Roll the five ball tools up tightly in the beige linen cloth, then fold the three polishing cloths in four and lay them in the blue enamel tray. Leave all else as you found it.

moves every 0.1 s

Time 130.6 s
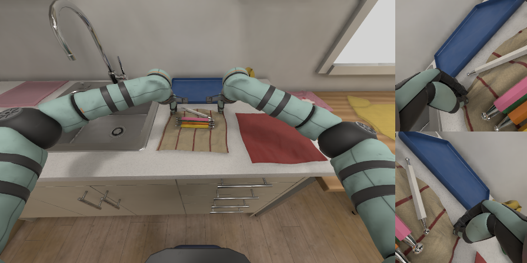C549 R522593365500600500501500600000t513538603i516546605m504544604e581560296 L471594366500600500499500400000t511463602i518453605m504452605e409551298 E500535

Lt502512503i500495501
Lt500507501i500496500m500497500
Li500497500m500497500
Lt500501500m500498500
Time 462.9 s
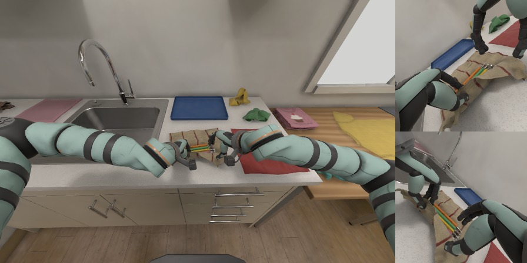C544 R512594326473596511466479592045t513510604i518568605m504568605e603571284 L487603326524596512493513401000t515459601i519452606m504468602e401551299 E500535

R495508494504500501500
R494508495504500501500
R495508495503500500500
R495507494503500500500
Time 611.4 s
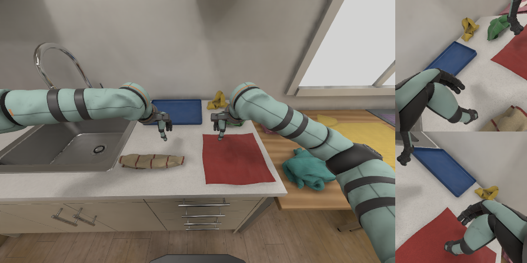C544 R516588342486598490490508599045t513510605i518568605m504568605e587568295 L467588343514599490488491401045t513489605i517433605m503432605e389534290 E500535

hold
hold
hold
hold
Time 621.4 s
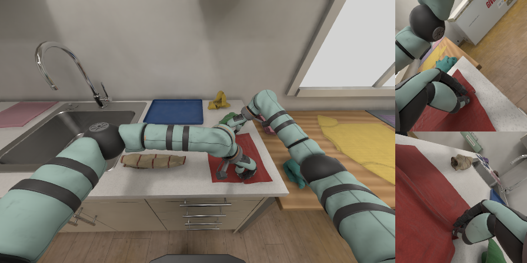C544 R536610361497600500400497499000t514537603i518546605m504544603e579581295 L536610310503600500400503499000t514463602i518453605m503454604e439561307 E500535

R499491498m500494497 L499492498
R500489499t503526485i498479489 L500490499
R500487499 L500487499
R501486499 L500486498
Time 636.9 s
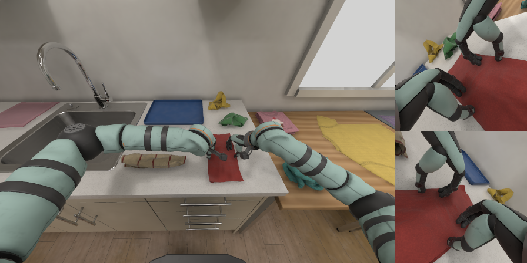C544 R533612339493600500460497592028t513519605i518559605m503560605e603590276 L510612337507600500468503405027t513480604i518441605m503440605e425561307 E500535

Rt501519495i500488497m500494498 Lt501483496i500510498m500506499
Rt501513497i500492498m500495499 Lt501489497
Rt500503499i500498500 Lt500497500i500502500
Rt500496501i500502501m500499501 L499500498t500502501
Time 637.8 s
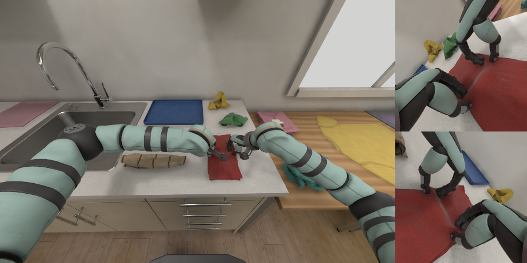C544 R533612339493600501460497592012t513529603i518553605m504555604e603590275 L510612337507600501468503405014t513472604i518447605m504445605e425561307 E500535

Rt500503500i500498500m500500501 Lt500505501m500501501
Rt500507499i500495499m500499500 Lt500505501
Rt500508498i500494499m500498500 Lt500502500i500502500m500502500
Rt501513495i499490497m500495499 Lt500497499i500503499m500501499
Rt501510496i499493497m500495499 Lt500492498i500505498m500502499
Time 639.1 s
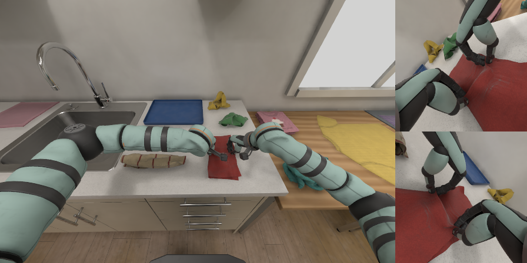C544 R533612338493600500460497592000t514536602i518548604m503549603e603590275 L511612337507600501468503405000t511464602i513451604m503451603e425561307 E500535

Rm501493498 Li503518493m501508497
hold
Rt501524487m500492497 Lt504478488
Lt503477487m500507497
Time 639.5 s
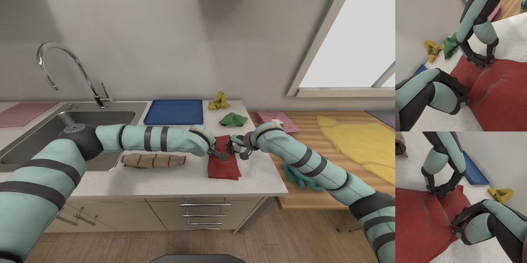C544 R533612338493600500460497592000t516536602i523547604m504549604e603590275 L510612337507600501468503405000t514464602i519453604m504452603e425561307 E500535

Li497517492
Lt503476487
Lm501507497
hold
Lm501508497
R500498500e498503501 L499498500
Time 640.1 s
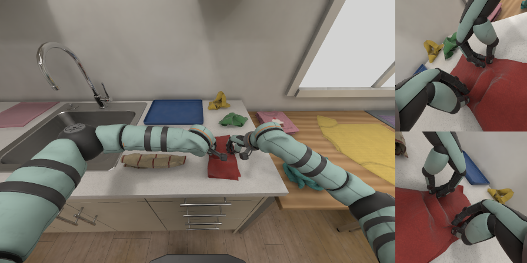C544 R533612338493600500460497592000t516536602i523547604m503549604e603590275 L510612337507600501468503405000t514463602i521453604m504452604e425561307 E500535

R500495499 L499495500i495517492
R500493499m501492497 L499493499
R500491499 L499491498500499500500
R499490498500501501500t501525486 L499490498500498499500i497519491
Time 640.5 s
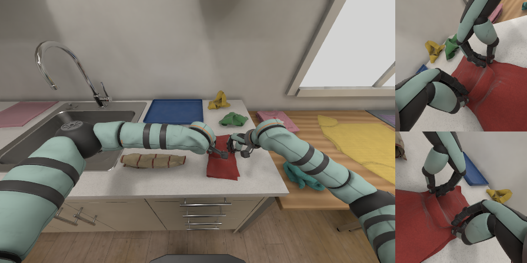C544 R533609338493600500461497592000t516536602i524547604m504549604e603589275 L510609336507600500469503405000t513462602i519453605m504453604e425559306 E500535

R500490499499502501500m500491496 L498490499500498499500t504477487m500508496
R500490499499503501500 L498490499500497498500
R500490499499503502500i493483492 L499491499499497498500
R500490500500503502500 L499491499499497498500t504476487
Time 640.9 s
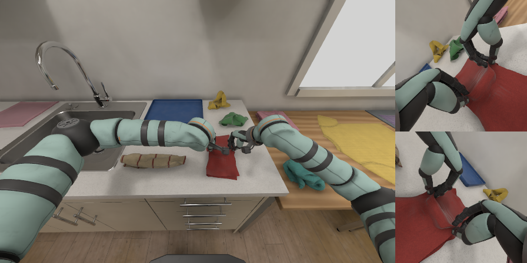C544 R533605338490600499465497593000t514536602i520548604m504548604e604587276 L510605337510599500473502404000t513462602i519453605m504453604e425558306 E500535

R500490500500503502500 L498490499500497498500
R500490499499503502500i498481491 L498490499500497498500m500509496
R500491498499502501500 L498491499i497520490
L499494499500499499500
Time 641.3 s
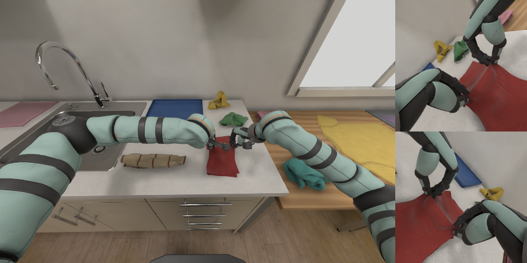C544 R534602338488599499468497595000t513536602i518548605m504547604e604585277 L510602337513599500476503403000t513462602i519453605m504453604e424556307 E500535

R500498499500501500500 Lt504476486
L499499499
hold
R499497499 L499498499
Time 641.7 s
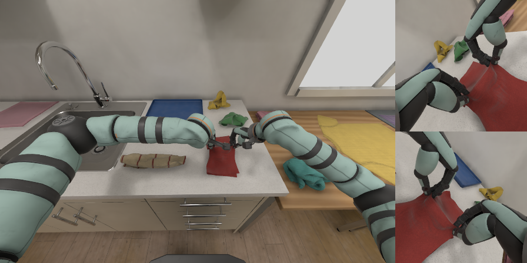C544 R534602338488599499469497595000t513536602i518548605m504547604e604584277 L510602337513599500477503403000t513462602i519453605m504453604e424556306 E500535

R499494499 L499495499
R499491499 L499491499
R499490499 L498490498
R500491499 L498491498
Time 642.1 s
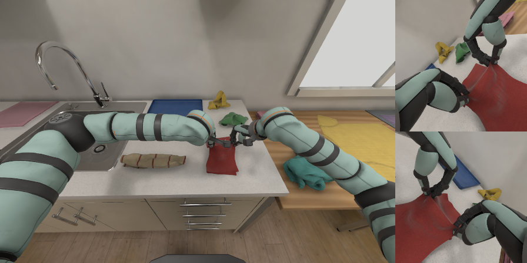C544 R533599338488599499469497595000t513536602i518548605m504547604e604583278 L510599337513599500477503403000t513462602i519453605m504453604e424554307 E500535

R500495499t502517492i498486494m500495498
R500499499t500502499i499497499m500501500
R500501499t500492502i500503501m500504501
R500501499t500490502i501504501m500504501
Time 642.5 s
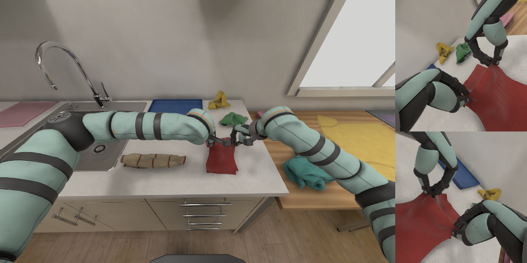C544 R534599338488599499469497595004t513533603i517549605m504550605e605582278 L510598337513599500477503403000t513462602i519453605m504453604e424553307 E500535

R499501499t500488502i501507501m500506501
Rt500494501i500503500m500503501 L500498499
R499500498t500494500i500505500m500505500
R499501498t500498500i500502500m500502500
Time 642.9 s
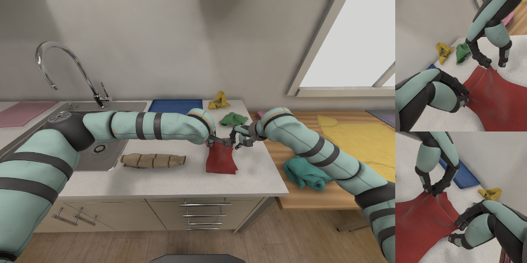C544 R534600338488599499469497595019t513523605i518555606m504555605e605583278 L510598337513599500477503403000t513462602i519453605m504453604e424553307 E500535

R499501499t500495500i500506500m500505500
Ri500504500
R499499499
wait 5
R498499499
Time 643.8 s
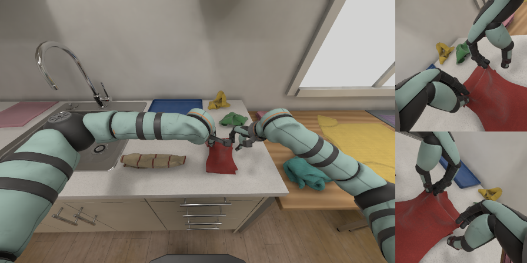C544 R534600338488599499469497595027t513519605i518559606m504559606e605583278 L510598337513599500477503403000t513462602i519453605m504453604e424553307 E500535

hold
R499498499
hold
hold
R501494500t500497500i500502500m500503500
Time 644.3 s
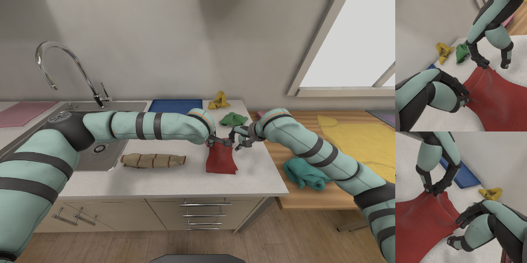C544 R533600338488599499469497595027t513519605i518559606m504559606e604583278 L510598337513599500477503403000t513462602i519453605m504453604e424553307 E500535

R502489501t500499500i500501500m500501500 L499498499
R502488501t500495500i500505500m500505500 L499494499
R502488501 L499490499
R501488501 L499489499
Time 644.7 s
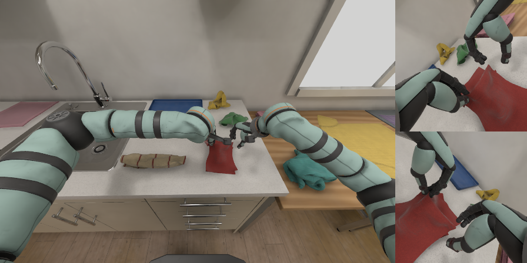C544 R534597339488599499469497595034t513516605i518563606m504563606e605580279 L510597337513599500477503403000t513462602i519453605m504453604e424552307 E500535

R500489500 L499488499
R500490499 L499488499
R501490499e498499502 L499488499
R501490499 L499489499
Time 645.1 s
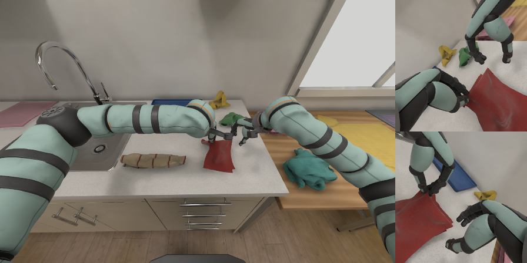C544 R535592339488599499469497595038t513514605i518565606m504565606e605578280 L510592337513599500477503403000t513462602i519453605m504453604e424549307 E500535

R500491498 L499489499
R500490499 L499488500
R500490499 L499489500
R500494499 L499493499
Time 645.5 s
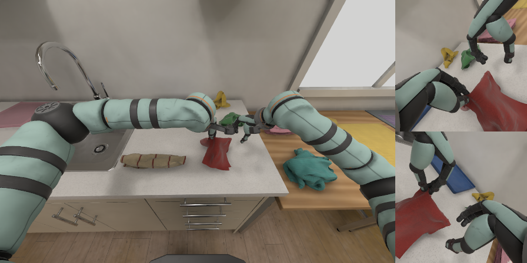C544 R536589339488599499469497595038t513514605i518565606m504565606e605576281 L510587337513599500477503403000t513462602i519453605m504453604e424546307 E500535

hold
R499498499
hold
Rt500501500i500499500m500499500
R497500501497500501500
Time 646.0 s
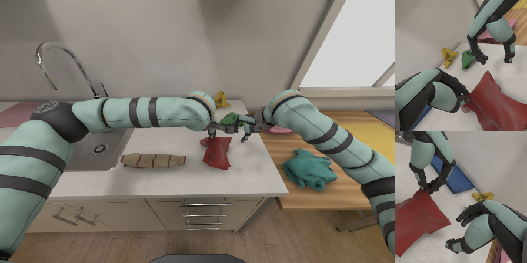C544 R535588339487599498469498595037t513514605i518564606m504564606e605575281 L510587337513599500477503403000t513462602i519453605m504453604e424546306 E500535

R494502504492500503500
R492502505489500505500 L499498499499500499500
R491503506489501505500i500499500m500499500
R491503506489501505500 L499499499500500499500
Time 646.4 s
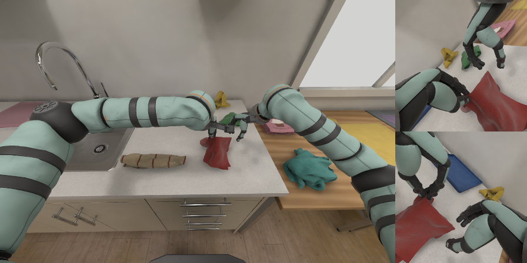C544 R533590341481597484469509595036t513515605i518564606m504564606e602575284 L510587337514599499477502403000t513462602i519453605m504453604e424546306 E500535

R492503506489500505500t500501500i500499500 L499499498500500499500
R492503506489500505500 L499498498500500498500
R492503506489501505500 L499498499
R493504503492501503500
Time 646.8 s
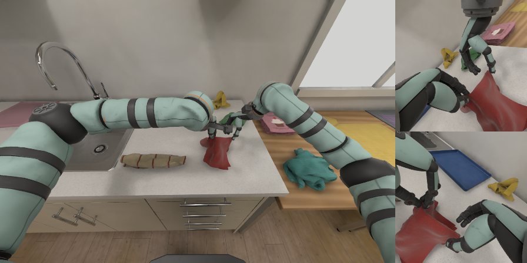C544 R529592344473590466468525592035t513516605i518563606m504563606e597574288 L510587337516599499477503403000t513462602i519453605m504453604e423547306 E500535

R495506498t500501500i500499500m500499500
R496507495
R497507495
R497507495
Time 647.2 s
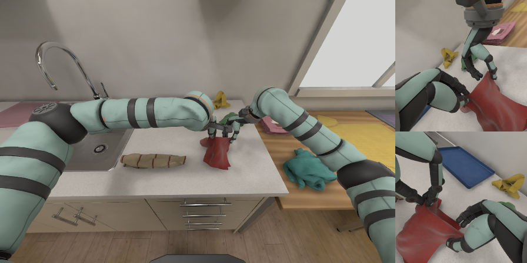C544 R527596343473590465468526591033t513516605i518562606m504562605e597576288 L510587337516599499477503403000t513462602i519453605m504453604e423547306 E500535

R497508495
R497508496
R496507496
R496507495
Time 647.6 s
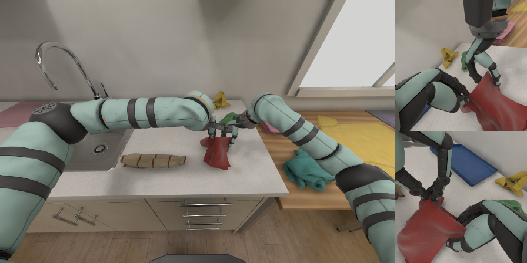C544 R526600342473590465468526591033t513516605i518562606m504562605e597578287 L510587337516599499477503403000t513462602i519453605m504453604e423547306 E500535

R497507495e497510498
R498505496
hold
R499499499
Rt500503500i500497500m500497500
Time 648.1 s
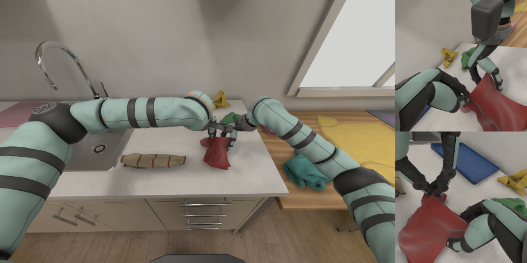C544 R525602341473590465468526591033t513516605i518562606m504562605e596581286 L510587337516599499477503403000t513462602i519453605m504453604e423547306 E500535

Rt500505499i500496499m500498499
Rt500502500i500498500m500498500
hold
Rt500502500i500498500m500497500
Rt500504499i500497499m500499499
Rt501511498i500493499m500497499
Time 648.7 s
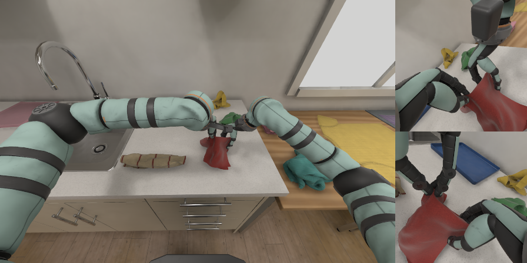C544 R525602341473590465468526591024t513521604i518557605m504558605e596581286 L510587337516599499477503403000t513462602i519453605m504453604e423547306 E500535

Rt500502500i500499500m500499500
Rt500506499i500496499m500497500
Rt499496501i500501501m500500501
Rt500505499i500496500m500499500
Rt499498501i500501501m500499501
Rt500504499i500498499m500498499
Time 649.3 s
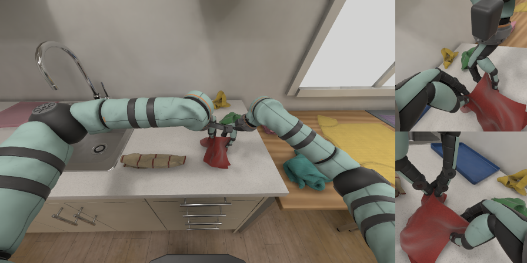C544 R525602341473590465468526591015t513527604i518553605m504556605e596581286 L510587337516599499477503403000t513462602i519453605m504453604e423547306 E500535

Rt500499501i500499500m500498500
Rt500502500i500497500
Rt501508498i500494499m500497500
Rt502516494i499489496m500494498
Rt502520492i499487495m500492497
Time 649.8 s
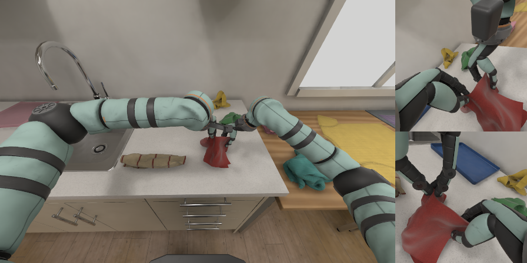C544 R525602341473590465468526591004t514533602i518547604m504552605e596581286 L510587337516599499477503403000t513462602i519453605m504453604e423547306 E500535

Rt502520491i499487494m500492497
Rt503522489i499484493m500493497
Rt503523488i500482492m500493497
Rt503524487
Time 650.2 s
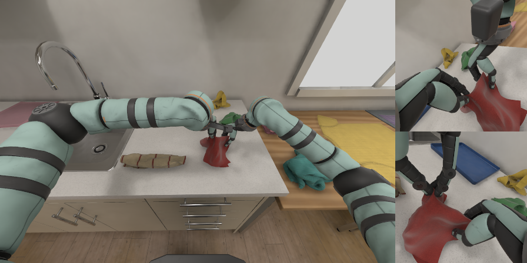C544 R525602341473590465468526591001t513535602i516548604m503548603e596581286 L510587337516599499477503403000t513462602i519453605m504453604e423547306 E500535

Ri499481491m501493497
hold
Rt503524487i501480491m500493497
Rm500492497
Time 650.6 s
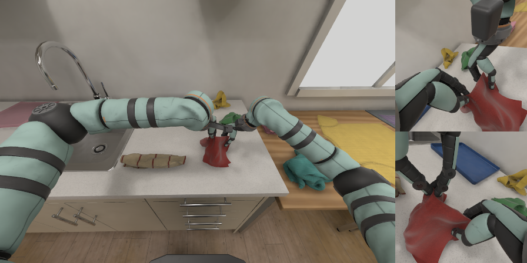C544 R525602341473590465468526591000t515535603i518547605m503548604e596581286 L510587337516599499477503403000t513462602i519453605m504453604e423547306 E500535

Rt502525487
hold
Rt502526486i499480490m500492496
R500497499501500500500m500491496 L499498499
R502491499504500500500 L499495501
R504486499507500500500 L499492502501501500500
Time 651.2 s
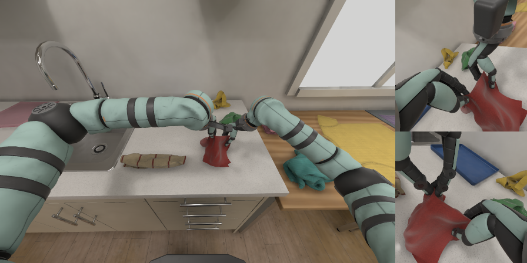C544 R526601341473591468468523592000t514535603i517548605m503547604e597581286 L510586337516599499477503403000t513462602i519453605m504453604e423546306 E500535

R505484499508500499500i499479490 L499491503
R505484499508500499500 L499491503501501500500
R504483500508500500500 L498491503502502500500
R504484500508500500500 L498491503
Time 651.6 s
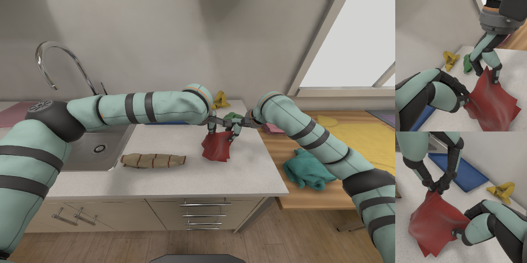C544 R528595341473594478469513594000t514535603i517547605m503547604e600579284 L510583339515599500475504403000t513462602i519453605m504453604e422545306 E500535

R503485500508501498500 L498491503501501500500
R501486500507501496500 L498492503
R500486500507501496500 L498492503502500500500
R500486500507501496500 L499492503
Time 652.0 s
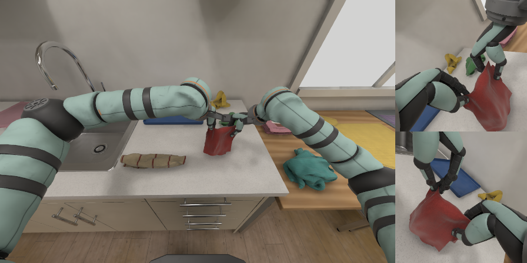C544 R530589342478597491470502595000t514535603i517547605m503547604e601576284 L509580341515599502474506404000t513462602i519453605m504453604e422544306 E500535

R500486500507501496500 L499491502501501500500
R501487501507501497500 L498491502501501500500
R501487501507501497500 L498492503502500500500
R500488500506501496500 L499493503
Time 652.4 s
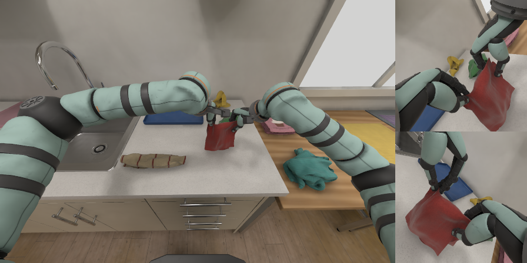C544 R530584343482598500471495596000t514535603i517548605m503547604e602573285 L509577343515599504473508404000t513462602i519453605m504453604e422543306 E500535

R500492499 L499495501
hold
hold
L499499499500501500500
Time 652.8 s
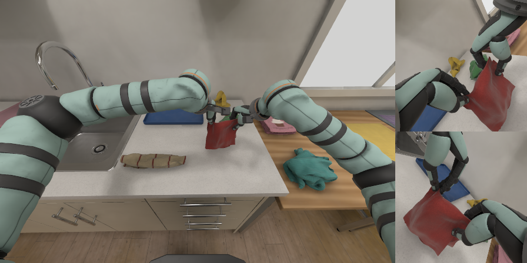C544 R531582343485599504472492596000t514535603i517548605m503547604e602572285 L509576344515599504473508404000t513462602i519453605m504453604e422542306 E500535

hold
hold
hold
hold
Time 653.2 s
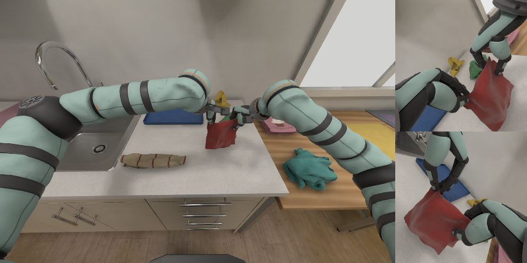C544 R530582343485599504472492596000t514535603i517548605m503547604e602572285 L509576344515599504472508404000t513462602i519453605m504453604e422542306 E500535

hold
hold
hold
hold
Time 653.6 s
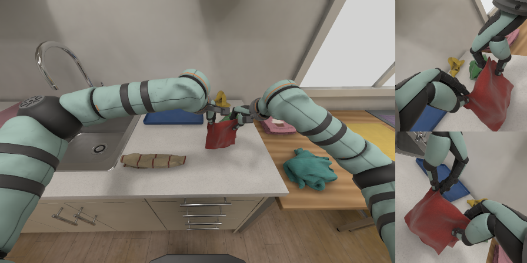C544 R530582343485599504472492596000t514535603i517548605m503547604e602572285 L509576344515599504472508404000t513462602i519453605m504453604e422542306 E500535

hold
hold
B502508500
B505521500
B507535500
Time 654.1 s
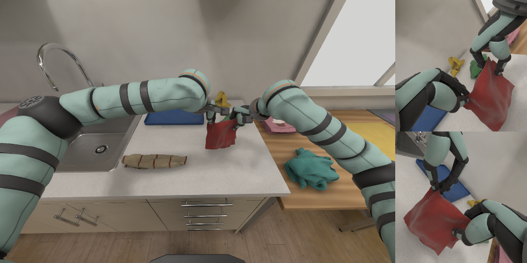C544 R529582344484599504472492596000t514535603i517548605m503547604e598572286 L508576344515599504472508404000t513462602i519453605m504453604e419543306 E500535

B510546500
B512553501
B512556501
B511554500
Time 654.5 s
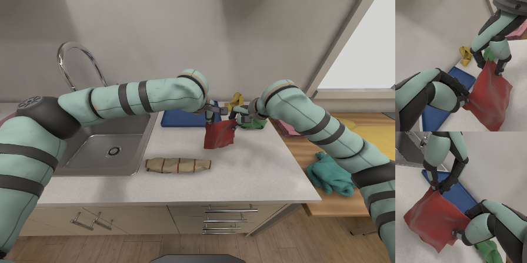C544 R530582344485599504472492596000t514535603i517548605m503547604e602572285 L508576344516599504472508404000t513462602i519453605m504453604e422543305 E500535

B510547500
B508536500
B505524500
hold
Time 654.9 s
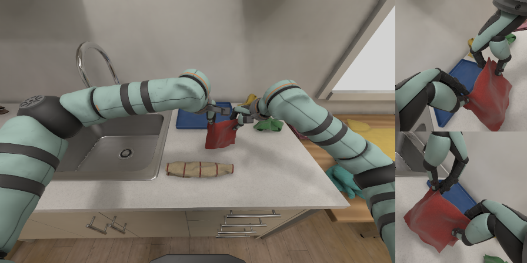C544 R531582343486599504472492596000t514535603i517548605m503547604e604572285 L510576344516599504472508404000t513462602i519453605m504453604e424542305 E500535

hold
hold
hold
hold
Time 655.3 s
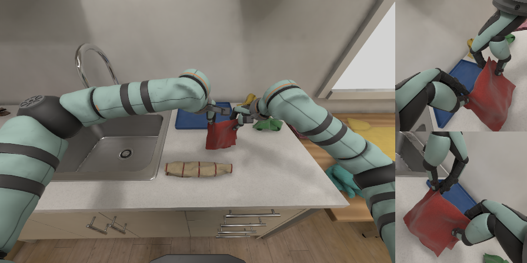C544 R530582344485599504472492596000t514535603i517548605m503547604e601572286 L509576344515599504472508404000t513462602i519453605m504453604e421542306 E500535

hold
hold
L500498498
hold
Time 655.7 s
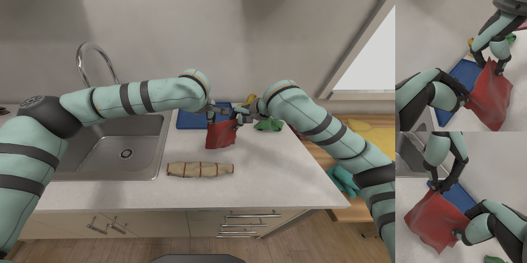C544 R531582343485599504472492596000t514535603i517548605m503547604e602572285 L509576344516599504472508404000t513462602i519453605m504453604e422542306 E500535

hold
hold
hold
hold
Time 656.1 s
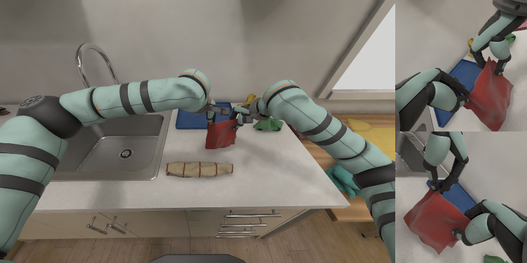C544 R530582344485599504472492596000t514535603i517548605m503547604e602572285 L509576344515599504472508404000t513462602i519453605m504453604e422542306 E500535

hold
hold
hold
hold
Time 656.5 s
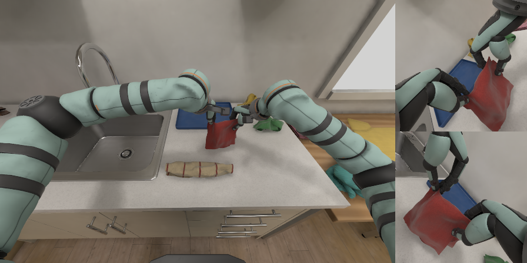C544 R530582343485599504472492596000t514535603i517548605m503547604e602572285 L509576344515599504472508404000t513462602i519453605m504453604e422542306 E500535

hold
R492498509502500500500 L492498510502500500500
R484497520504500500500 L484497520504500500500
R481497524504500500500 L481497524504500500500
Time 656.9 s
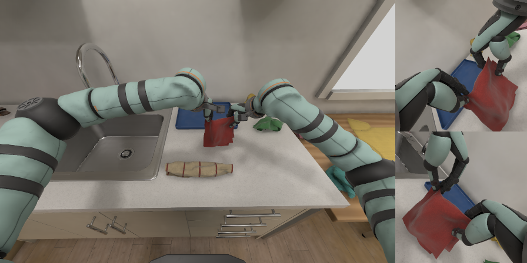C544 R527582348485599506472490595000t514535603i517548605m503547604e598573289 L506576349515599507472511405000t513462602i519453605m504453604e420544306 E500535

R481497524504500500500 L481497524504500500500
R482496524505500500500 L482497523504500500500
R483496524505501500500 L483496523505500500500
R483497523505501500500 L483496523505499500500
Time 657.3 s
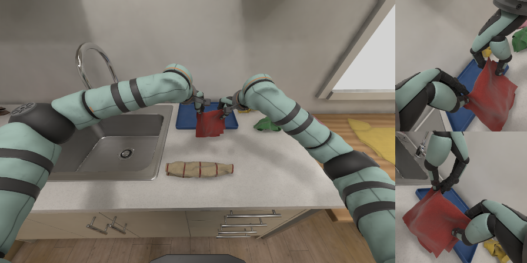C544 R521581358485598511472485595000t514535603i517548605m503547604e589573294 L499575359515598512472516405000t513462602i519453605m504453604e416546304 E500535

R482496523505500500500 L483497523505499500500
R482496523505500501500 L482497523504500500500
R483497523505500501500 L483497523504500500500
R485498523506500500500 L485498523505500500500
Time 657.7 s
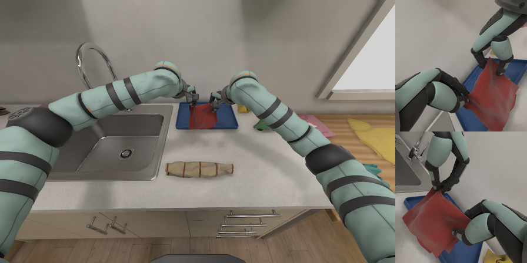C544 R513580369485597517472479594000t514535603i517548605m503547604e579572299 L492574370515597518472521406000t513462602i519453605m504453604e414548304 E500535

R488500523506500500500 L488499523505500500500
R489500523505500500500 L489499523505500500500
R490499523505500500500 L489500522505499500500
R490499523506500500500 L489500522505499500500
